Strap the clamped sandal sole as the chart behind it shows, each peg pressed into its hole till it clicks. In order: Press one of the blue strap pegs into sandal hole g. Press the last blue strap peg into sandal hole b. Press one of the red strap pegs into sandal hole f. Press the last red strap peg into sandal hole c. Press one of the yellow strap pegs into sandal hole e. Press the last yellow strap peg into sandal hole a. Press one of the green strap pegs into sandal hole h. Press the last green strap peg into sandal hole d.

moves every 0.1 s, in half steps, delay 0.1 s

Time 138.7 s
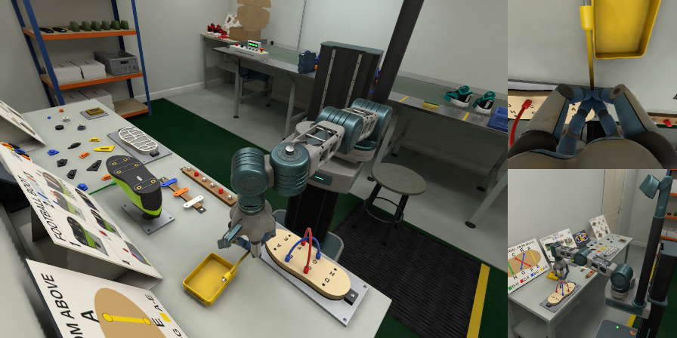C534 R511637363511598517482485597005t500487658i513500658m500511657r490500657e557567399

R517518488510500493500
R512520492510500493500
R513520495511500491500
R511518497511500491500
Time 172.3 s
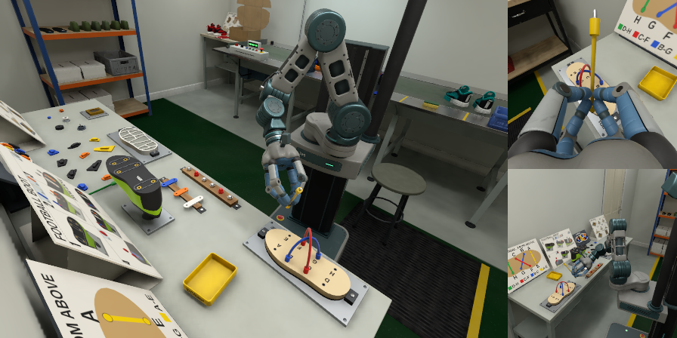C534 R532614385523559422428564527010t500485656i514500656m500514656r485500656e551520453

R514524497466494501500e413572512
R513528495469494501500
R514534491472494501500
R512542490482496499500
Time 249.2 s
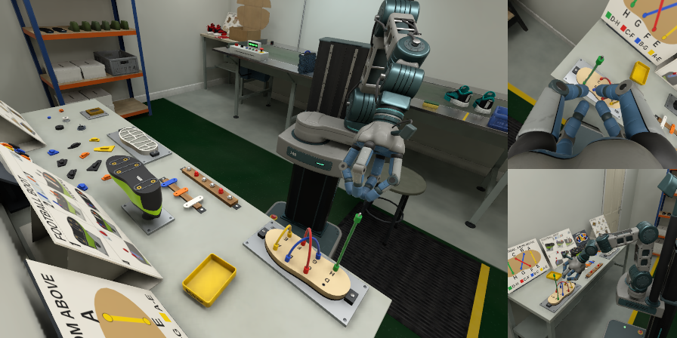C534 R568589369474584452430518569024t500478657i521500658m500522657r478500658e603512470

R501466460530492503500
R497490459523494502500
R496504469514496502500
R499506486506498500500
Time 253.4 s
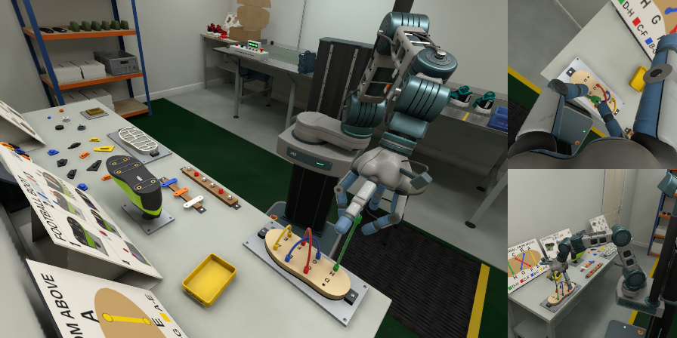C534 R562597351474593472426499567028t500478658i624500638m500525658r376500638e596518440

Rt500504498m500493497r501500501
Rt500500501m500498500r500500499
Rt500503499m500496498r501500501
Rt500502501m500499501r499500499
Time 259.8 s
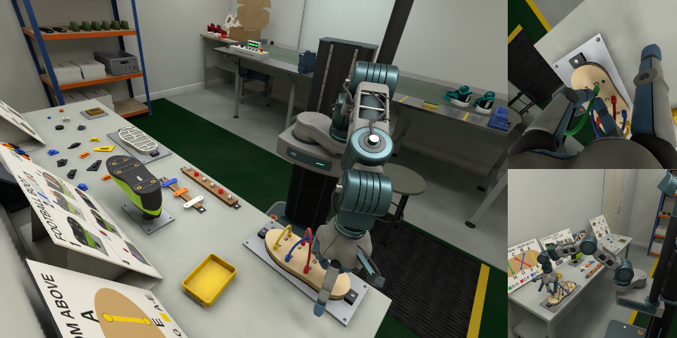C534 R556631347508598516411500545003t500491659i609500650m500514660r391500650e571541405

hold
Rt500519488
Rt500520488m500471482
hold
R502504504499500501500
R499508501
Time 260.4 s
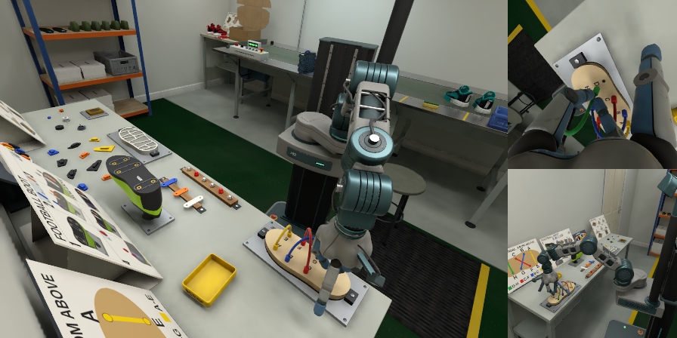C534 R556631347508598516411500545003t500491659i609500650m500514660r391500650e571540405

R497512500
R497514500
R499512501
hold
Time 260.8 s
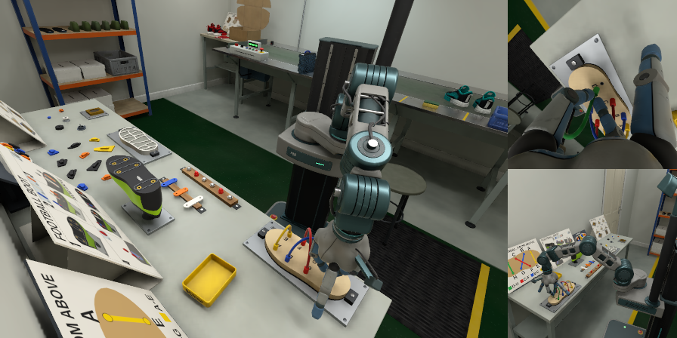C534 R555633347507598516411499545003t500491659i609500650m500514660r391500650e571541404

hold
hold
hold
hold
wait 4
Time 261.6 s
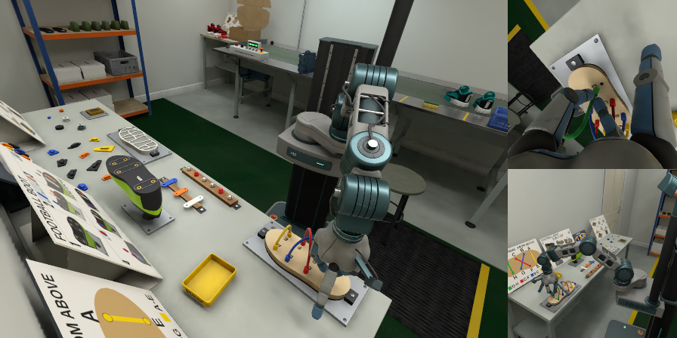C534 R555633347507598516411499545003t500491659i609500650m500514660r391500650e571542404

R501498501
R500494500
R498494496
R495498493
R497502494
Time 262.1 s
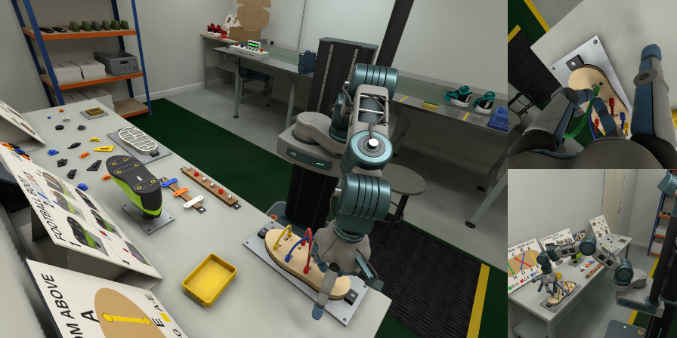C534 R555632346507599516411499545003t500491659i609500650m500514660r391500650e570542404

R500506500
R499506504
R499508507
R497508506
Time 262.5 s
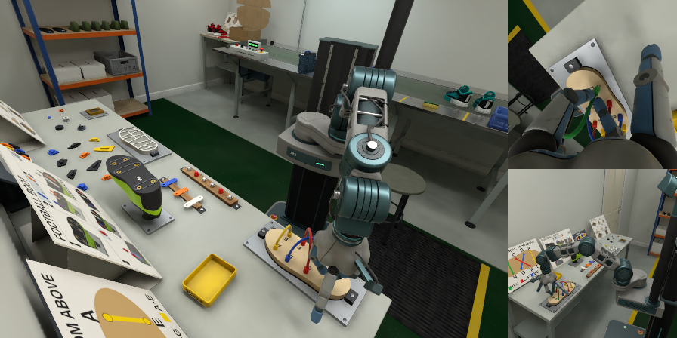C534 R554633344507598516411499545003t500491659i609500650m500514660r391500650e570543403

R502508504
hold
hold
hold
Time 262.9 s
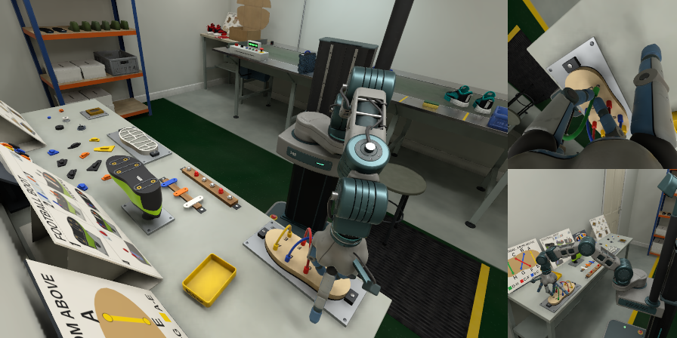C534 R554634345507598516411499545003t500491659i609500650m500514660r391500650e569543403

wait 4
R499504499
R495502493
R494502492
R495504493
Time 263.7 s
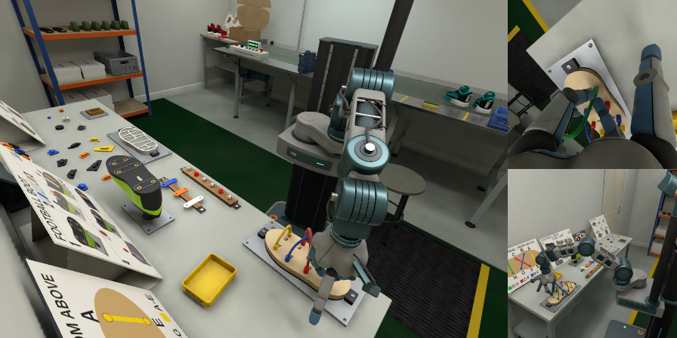C534 R553634344507598516411499545003t500492659i609500650m500514660r391500650e569544402

R500506494499500499500
R500508497
R499510499
R499514501
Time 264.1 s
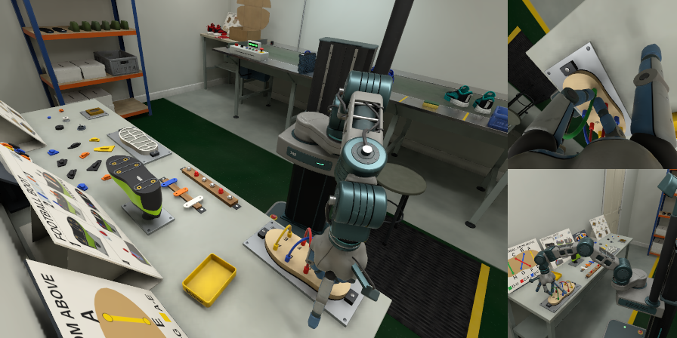C534 R553634342508598516411500545003t500492659i609500650m500514660r391500650e568545401

R502518504
R502520504
R503522506t500518489m500473483
R503526506t500514492i502500499m500478488r499500499
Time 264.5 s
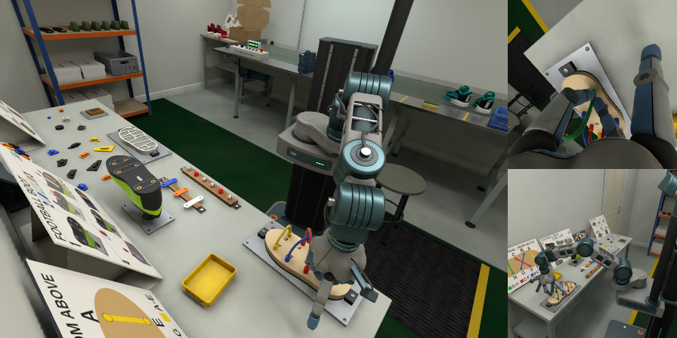C534 R553635342508598515411500545003t500492659i609500650m500514660r391500650e567546400

R503526506t500510495i504500497m500485493r497500497
R505526507i506500496m500486493r494500496
Ri506500495r494500495
Ri505500496r495500496
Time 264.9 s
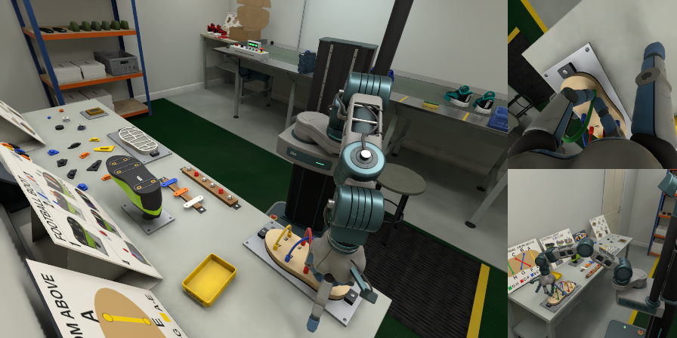C534 R553636342508599515411500545003t500492659i612500648m500514660r388500648e568546400

Rt500509496i504500497r496500497
R502524507
hold
R502520507
R502514507
R502510507i498500501r501500501
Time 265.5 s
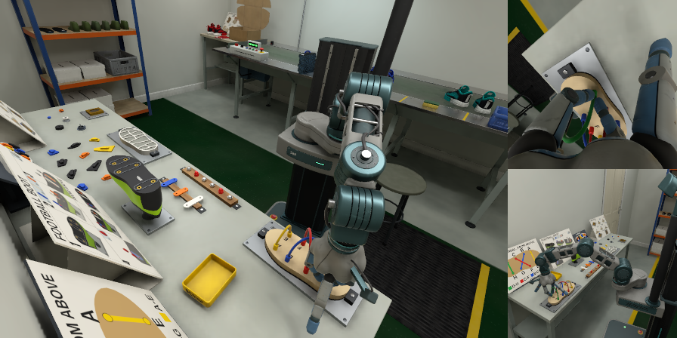C534 R553636342508599515411500545003t500492659i617500644m500515659r383500644e568546400

R502506507i497500502r503500502
R503502506t500508496i496500503m500486494
R503500506i494500504m500487495
R502500507t500506497i496500503m500490496r503500502
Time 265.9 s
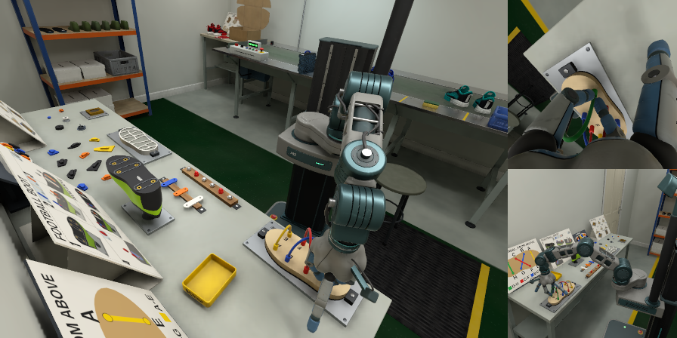C534 R553636342508599515411500545003t500492659i615500646m500515660r385500646e568545401

Rt500506497i499500501
Rt500501498i503500497m500494497r499500499
Rt500493498i509500493m500502497r493500494
Rt500488499i510500491m500507498r489500491
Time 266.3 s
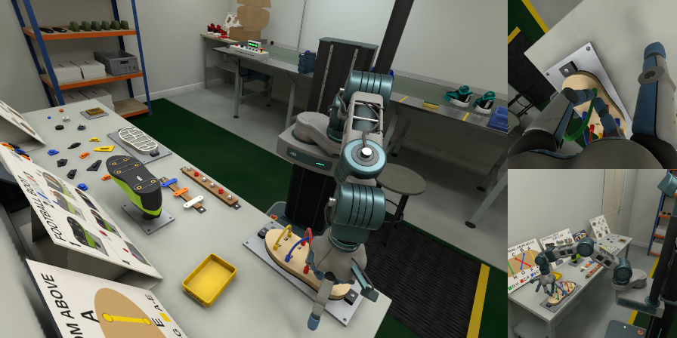C534 R553635343508599515411500545003t500492659i612500648m500514660r387500647e568545401

Rt500488499i509500492m500508498
hold
Rt500497500i502500498m500503500
hold
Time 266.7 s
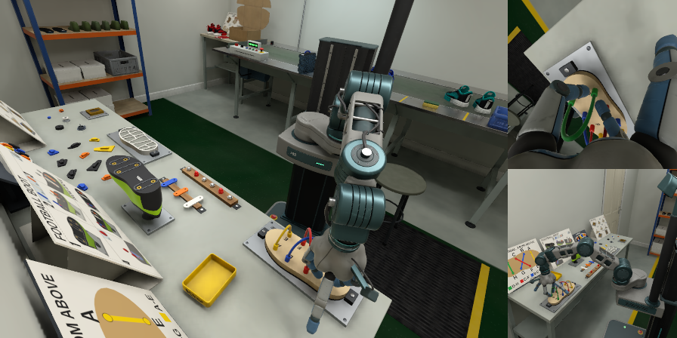C534 R553635343508598515411500545023t500479657i623500639m500521657r377500639e568545401

Ri500500501
hold
Ri501500500
hold
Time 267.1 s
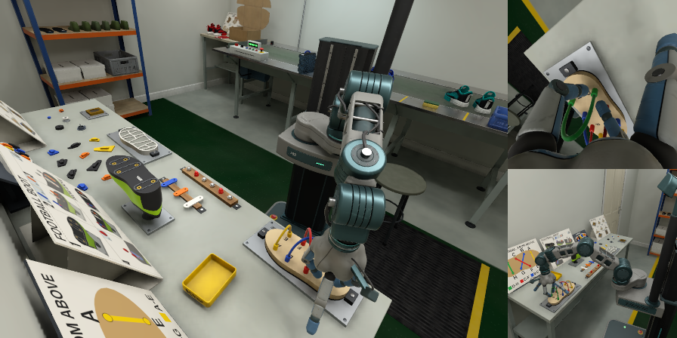C534 R553635343508598515411500545024t500478658i624500639m500522658r377500638e568545401

hold
R501488501
R500472500t500494500m500506500
R500454500499500501500t500487500m500513500
R500442500496500502500
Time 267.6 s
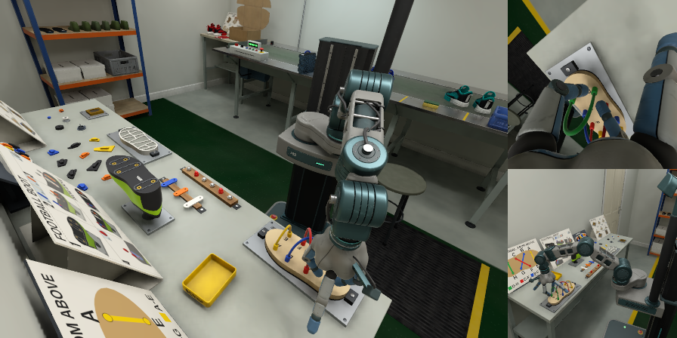C534 R553632342508599515411500545027t500477658i624500638m500523658r376500638e568544401

R501426501492500503500t500493500
R503416506489500506500t500497500m500505500
R513412515485500511500t500486500m500514500
R524414527482500513500t500475500m500525500e543462545
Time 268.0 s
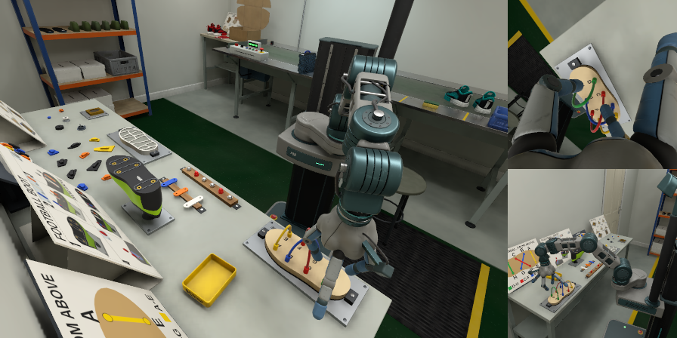C534 R553617342505599510411500545050t500465658i624500638m500535658r376500638e570536407

R538420541479500516500t500466500m500534500
R547430552480500519500t500464500m500538500
R546442553481500521500t500468500m500537499
R540454548482500519500
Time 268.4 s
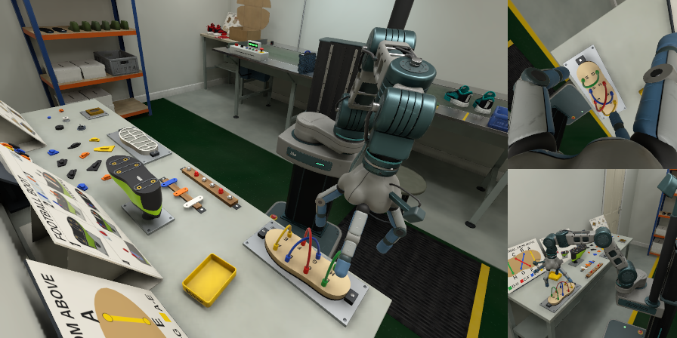C534 R559600348494600495411497546119t500429659i624500638m500568659r376500638e584524424

R531466537488500516500t500489499
R522478526493500510500t500495499
R513490512497500506500
hold
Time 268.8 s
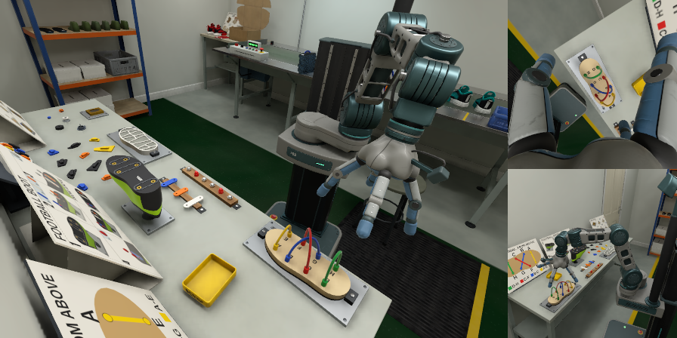C534 R565592355484598485412493546160t500408658i624500638m500593657r376500638e593518438

hold
hold
hold
R502502504
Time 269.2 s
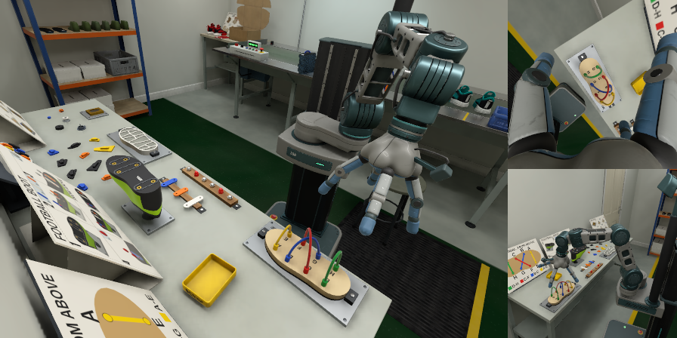C534 R566591356482597484412491546160t500406657i624500638m500593657r376500638e594518439

hold
hold
hold
hold
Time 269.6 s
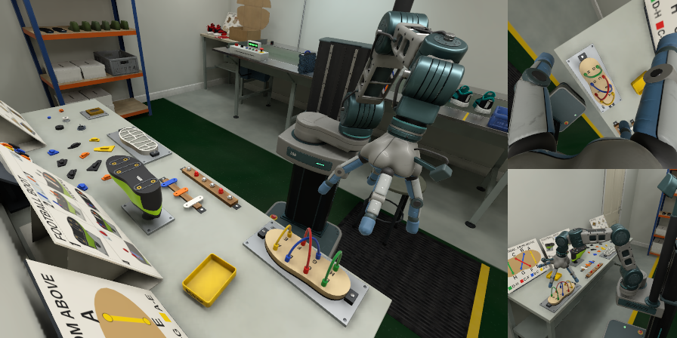C534 R566591356482597484412491546160t500406657i624500638m500593657r376500638e594518439

hold
hold
hold
hold
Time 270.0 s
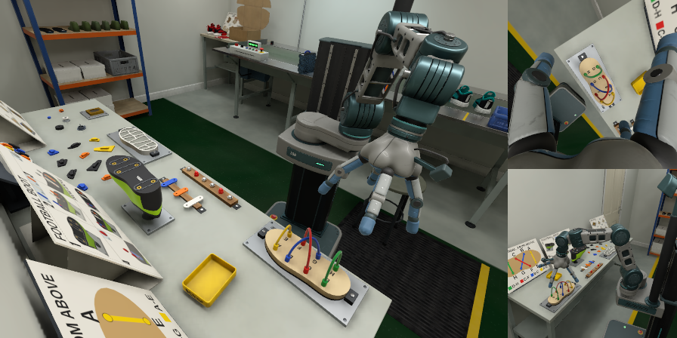C534 R566591356482597484412491546160t500406657i624500638m500593657r376500638e594518439

done
